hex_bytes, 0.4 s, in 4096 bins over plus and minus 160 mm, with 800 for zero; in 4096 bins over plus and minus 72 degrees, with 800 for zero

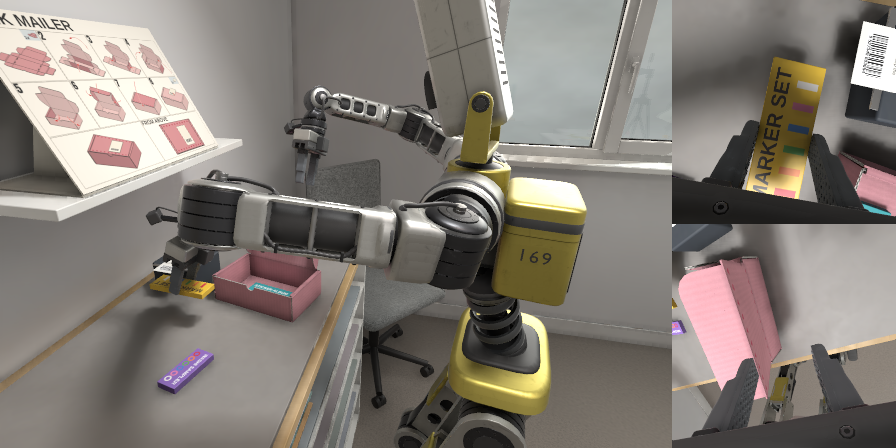R -77 281 1024, -14 94 -31, 40 34 85, 49. L -322 437 757, -33 94 10, 30 0 96, 45. Base. Camera 543, 0 37 93, 100 -1 0

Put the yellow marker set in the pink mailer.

8008008008008008008DE47EA9D5E57D68028699F6800800800
